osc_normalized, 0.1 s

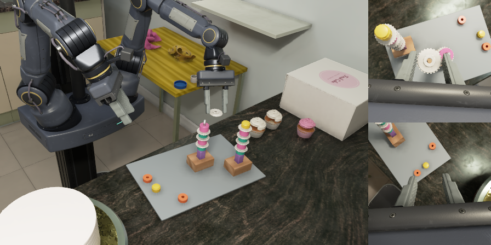R 563 -172 301, 34 34 -88, 71 -70 0, 41. L 616 126 219, 43 -31 -85, -59 -81 0, 42. Camera 1161 -596 786, -56 60 -57, 70 71 6

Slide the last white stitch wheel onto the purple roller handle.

[0.000, 0.000, 0.000, 0.000, 0.000, 0.000, 0.25, -0.017, -0.070, -0.002, 0.000, 0.002, -0.032, 0.42]
